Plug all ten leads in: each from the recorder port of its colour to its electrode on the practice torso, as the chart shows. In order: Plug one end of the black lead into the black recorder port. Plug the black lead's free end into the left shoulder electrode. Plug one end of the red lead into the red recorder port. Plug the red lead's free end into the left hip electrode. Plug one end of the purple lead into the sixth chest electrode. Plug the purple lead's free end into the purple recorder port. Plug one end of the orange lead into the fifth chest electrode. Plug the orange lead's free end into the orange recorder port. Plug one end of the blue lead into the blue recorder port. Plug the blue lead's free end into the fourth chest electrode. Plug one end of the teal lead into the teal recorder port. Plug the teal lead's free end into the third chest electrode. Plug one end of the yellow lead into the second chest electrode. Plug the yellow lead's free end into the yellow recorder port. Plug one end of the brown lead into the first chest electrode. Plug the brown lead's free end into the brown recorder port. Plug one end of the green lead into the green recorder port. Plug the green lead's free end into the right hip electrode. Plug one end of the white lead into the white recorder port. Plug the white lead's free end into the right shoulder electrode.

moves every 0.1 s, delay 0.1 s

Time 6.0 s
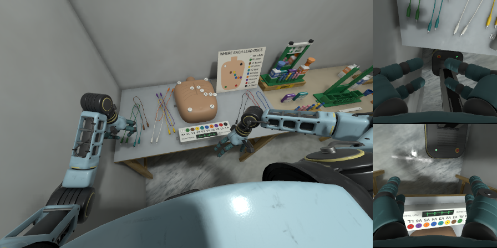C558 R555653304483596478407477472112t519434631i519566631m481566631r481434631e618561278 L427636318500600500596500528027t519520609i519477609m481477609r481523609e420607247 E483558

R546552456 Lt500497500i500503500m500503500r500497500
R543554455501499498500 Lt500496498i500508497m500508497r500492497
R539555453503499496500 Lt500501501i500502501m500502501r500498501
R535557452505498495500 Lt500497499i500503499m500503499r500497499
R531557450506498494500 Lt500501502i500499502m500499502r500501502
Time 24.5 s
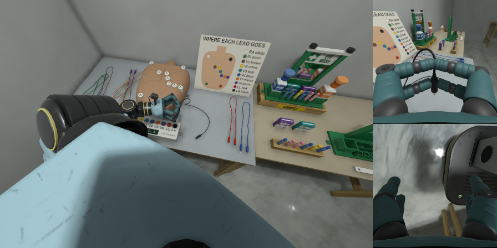C563 R540732165497600497420500560112t519434631i519566631m481566631r481434631e529602160 L495619331598508518518501402000t519504608i519493608m481489607r481510607e420600252 E540562

L483551489500489498500
L490539494500495500500
L495526498
L499514500
hold
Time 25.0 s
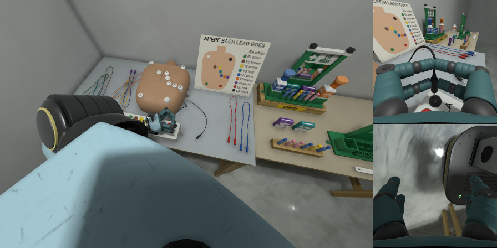C563 R540732165497600497420500560112t519434631i519566631m481566631r481434631e529602160 L490635327595505531531501405000t519504608i519493608m481489607r481510607e430601241 E540562

hold
hold
hold
hold
hold
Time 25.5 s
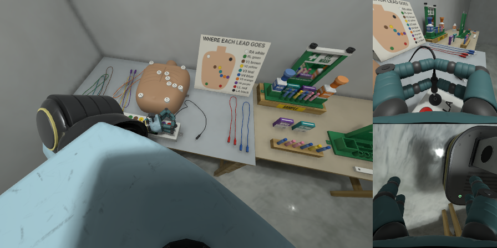C563 R540732165497600497420500560112t519434631i519566631m481566631r481434631e529602160 L490636328595505531531501405000t519504608i519493608m481489607r481510607e430601242 E540562

L501501501
hold
hold
hold
hold
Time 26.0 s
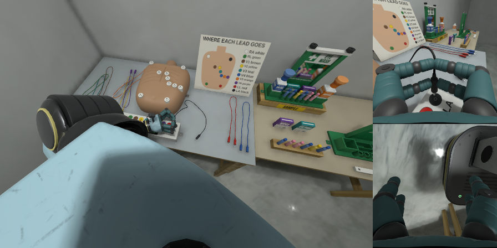C563 R540732165497600497420500560112t519434631i519566631m481566631r481434631e529602160 L490636328595505531531501405000t519504608i519493608m481489607r481510607e430602242 E540562

hold
hold
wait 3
L501502500
L501505499
L501508499
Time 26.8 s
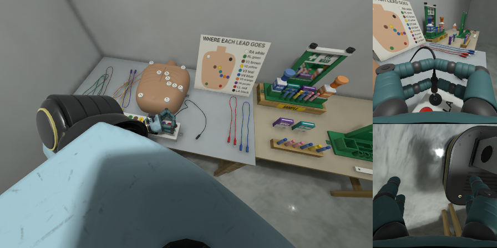C563 R540732165497600497420500560112t519434631i519566631m481566631r481434631e529602160 L490637328595505531531501405000t519504608i519493608m481489607r481510607e430602242 E540562

L501509499
L501508500
L501507500
L501506500
L501506500
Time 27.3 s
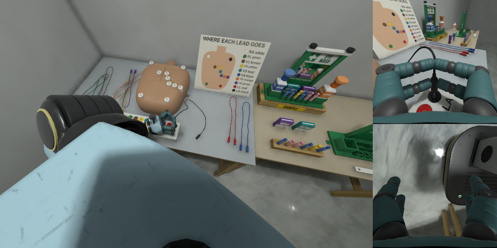C563 R540732165497600497420500560112t519434631i519566631m481566631r481434631e528602160 L490640327595505531531501405000t519504608i519493608m481489607r481510607e431602243 E540562

hold
hold
hold
L500501501
hold
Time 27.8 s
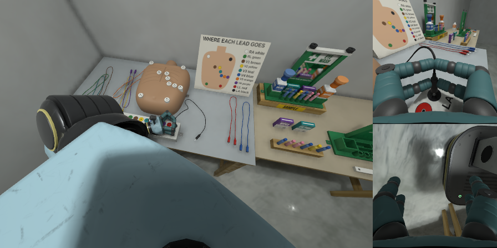C563 R540732165497600497420500560112t519434631i519566631m481566631r481434631e529602160 L490641327595505531531501405000t519504608i519493608m481489607r481510607e431603243 E540562

hold
hold
hold
L500503500
L500505500
L500507500
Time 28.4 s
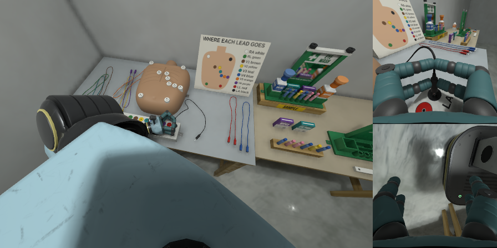C563 R540732165497600497420500560112t519434631i519566631m481566631r481434631e529602160 L490641327595505531531501405000t519504608i519493608m481489607r481510607e431603243 E540562

L500508500
L500508501
L500508500
L500508501
L500509501
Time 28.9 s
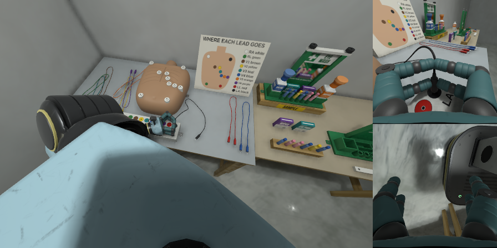C562 R540732166497600497420500560112t519434631i519566631m481566631r481434631e529602161 L490643328595505531531501405000t519504608i519493608m481489607r481510607e432603244 E540562

hold
L501505501
Lm500513491
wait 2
L501501501t500493494i500512490m500511492r500489492
L501499501t500501498i500503496m500505497r500496497
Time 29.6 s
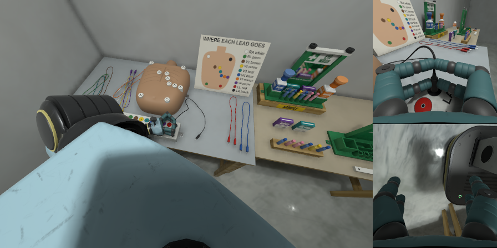C562 R540732166497600497420500560112t519434631i519566631m481566631r481434631e529602161 L490644328595506531531501405000t519504608i519493608m481489607r481510607e432604245 E540562

L501498501t500511501i500493500m500497501r500505501
L500499500t500513501i500489501m500494502r500508502
L494499498t500513502i500488502m500493502r500508502
L487499496t500506501i500492502m500494502r500506502
L484498495499499503500i500497501m500497501r500503501
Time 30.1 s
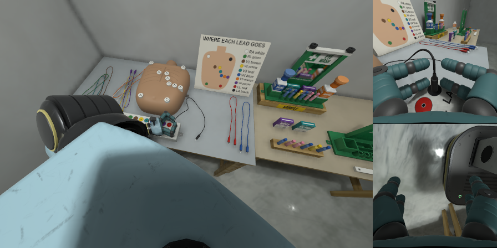C563 R540732165497600497420500560112t519434631i519566631m481566631r481434631e528602160 L489643327595506531531501405018t519518609i519484609m481483608r481517609e432603244 E540562

L485497495497499507500r500501500e485487492
L495495497494502517500r500499500
L505493499492506527500m500501500
L514492502491511534500
L520491504492516536500
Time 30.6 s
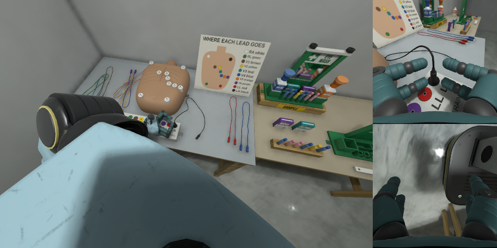C563 R540732165497600497420500560112t519434631i519566631m481566631r481434631e529602160 L486642325593525527528500404020t519518609i519482609m481482609r481518609e425598242 E540562

L525492507493519537500e452485563
L528492509495520537500e464492578
L532493511496518538500e480499589
L533494511498515539500e496504595
L534496510499508538500
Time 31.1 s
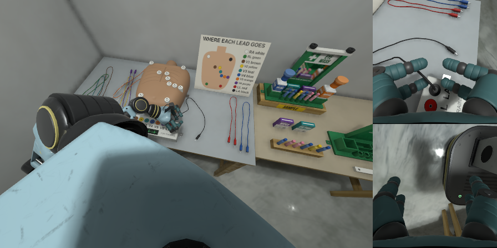C563 R540732165497600497420500560112t519434631i519566631m481566631r481434631e529602160 L496641327573568501502499400020t519518609i519482609m481482609r481518609e408593264 E540562

L532496507500499536500
L531497499499486532500
L530497492499475528500
L529497485498466522500
L527497481497462517500m500499500
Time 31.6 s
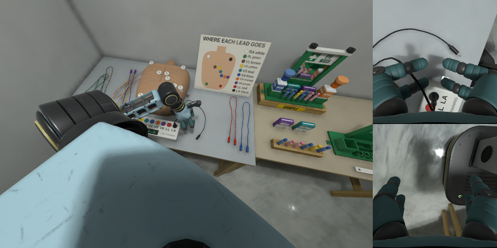C563 R540731165497600496420500560112t519434631i519566631m481566631r481434631e528602160 L507641327537593503512498401020t519518609i519482609m481482609r481518609e417599292 E540562

L526498480496459513500
L525502480495459511500
L524514483492461512500
L523526486490465513500
L518536491489473513500
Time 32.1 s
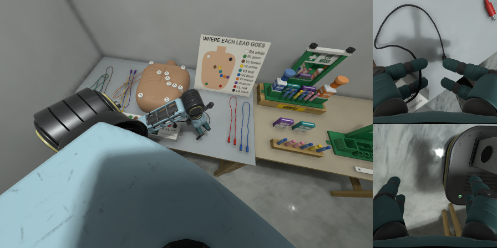C563 R540732165497600497420500560112t519434631i519566631m481566631r481434631e528602160 L516643320515598510561499421020t519518609i519482609m481481609r481518609e437610292 E540562

L512540495490482511500m500501500
L506536497493490507500
L502527498
L500516499
hold
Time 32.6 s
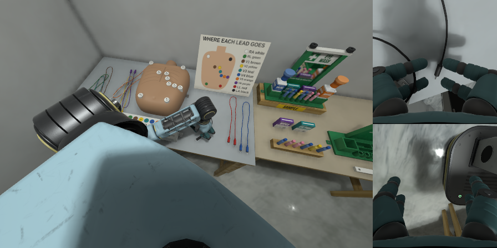C563 R539732165497600497420500560112t519434631i519566631m481566631r481434631e528602160 L520656318502600501576499435020t519518609i519482609m481482609r481518609e449614289 E540562

hold
hold
hold
hold
hold
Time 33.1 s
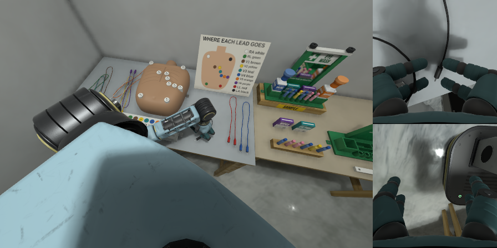C563 R539732165497600497420500560112t519434631i519566631m481566631r481434631e528602160 L520657318502600501576499435020t519518609i519482609m481482609r481518609e449614288 E540562

hold
hold
L502502498500505501500
L503504496500510501500
L505507494500516501500
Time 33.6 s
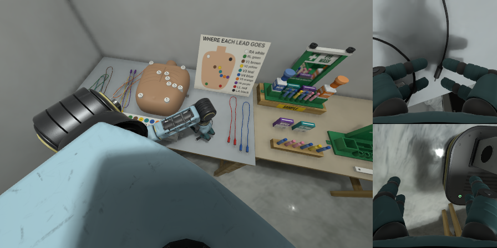C563 R539732165497600497420500560112t519434631i519566631m481566631r481434631e528602160 L520657318502600501575499433020t519518609i519482609m481482609r481518609e449614289 E540562

L506509494501518500500
L505512494501517500500
L504513495500514500500
L503512496500509500500
L501510498
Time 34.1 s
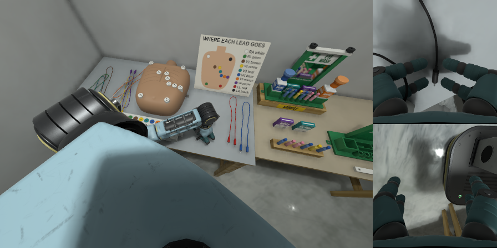C563 R539732165497600497420500560112t519434631i519566631m481566631r481434631e528602160 L522661316501600501559500419020t519518609i519482609m481482609r481518609e449613291 E540562

L501510499
L500511500
L500512500
L500512500
hold
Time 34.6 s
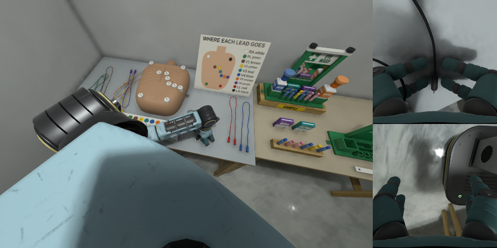C563 R539732165497600497420500560112t519434631i519566631m481566631r481434631e528602160 L522666315501600501557500418020t519518609i519482609m481482609r481518609e450613290 E540562

hold
Lt500495500i500505500m500504501r500496501
L499505500
Lm500504501r500496501
Lt500496500i500504500m500504501r500496501
